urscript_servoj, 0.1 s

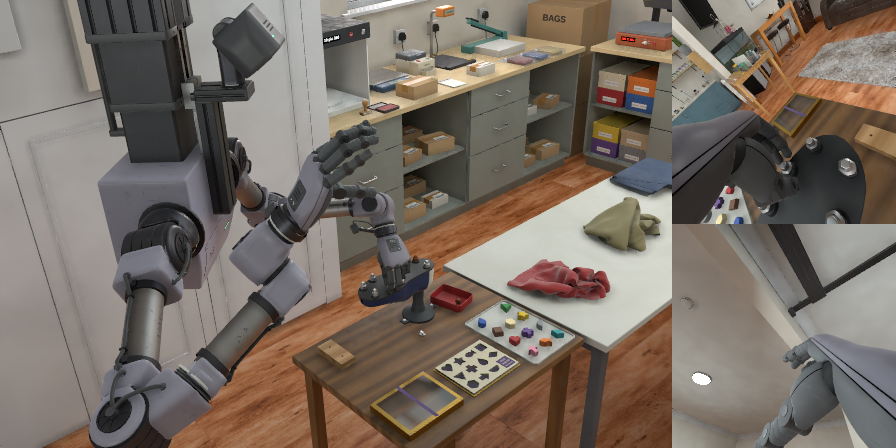R joints 14 71 139 -40 -35 125, 429 -271 830, 91 40 9, 0 -23 97, 96, tips 15 -12 123, 26 105 124, 5 106 125, -16 106 122, -40 102 103. L joints 0 42 103 73 -80 -57, 417 379 190, -1 1 -100, -41 91 1, 26, tips 15 -26 124, 22 -67 125, 5 -66 125, -11 -40 62, -27 -38 56. Torso joints 579. Base. Camera 514 -1243 1232, -13 88 -46, 99 11 -7
servoj([0.2488, 1.2392, 2.4189, -0.7063, -0.6184, 2.1749]) # right
rq_move(0) # right
set_thumb([0.015, -0.012, 0.123]) # right
set_index([0.026, 0.105, 0.124]) # right
set_middle([0.005, 0.106, 0.125]) # right
set_ring([-0.016, 0.106, 0.122]) # right
set_little([-0.040, 0.102, 0.103]) # right
servoj([-0.0015, 0.7373, 1.8060, 1.2823, -1.3962, -0.9907]) # left
rq_move(186) # left
set_thumb([0.015, -0.026, 0.124]) # left
set_index([0.022, -0.067, 0.125]) # left
set_middle([0.005, -0.066, 0.125]) # left
set_ring([-0.011, -0.040, 0.062]) # left
set_little([-0.027, -0.038, 0.056]) # left
set_torso([0.579])
set_base([0.000, 0.000, 0.0000])

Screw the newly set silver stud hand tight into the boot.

servoj([0.2519, 1.2331, 2.4190, -0.7007, -0.6160, 2.1646]) # right
servoj([-0.1949, 0.7425, 1.9859, 0.9605, -1.0844, -0.3760]) # left
rq_move(190) # left
set_thumb([0.015, -0.027, 0.124]) # left
set_middle([0.005, -0.066, 0.126]) # left
set_ring([-0.012, -0.040, 0.065]) # left
set_little([-0.027, -0.038, 0.058]) # left
set_base([0.000, 0.000, -0.0001])
